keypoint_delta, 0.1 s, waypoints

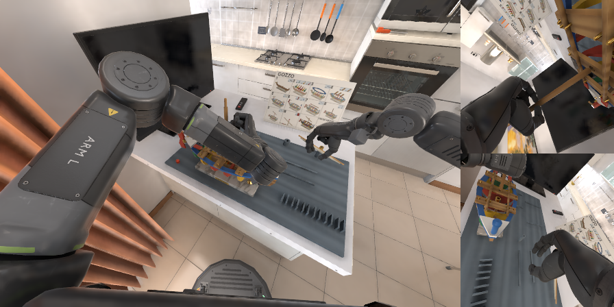R 285 371 349, 0 100 0, -51 0 86, 24, tips 15 27 124, 24 66 125, 6 66 125, -10 40 66, -22 39 60. L -20 311 422, -84 2 54, -54 -2 -84, 1, tips 18 -35 106, 19 -57 107, 7 -45 65, -10 -42 57, -22 -41 52. Base. Head 3 47. Camera 1486, 0 73 68, 100 0 0

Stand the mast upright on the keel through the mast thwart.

R501500499497500505501500497t500500500i500500500m500500500r500500500l500500500 L500510502502498504497498497t500497499i501503498m500500500r500500500l500500500 B500500500 E495496
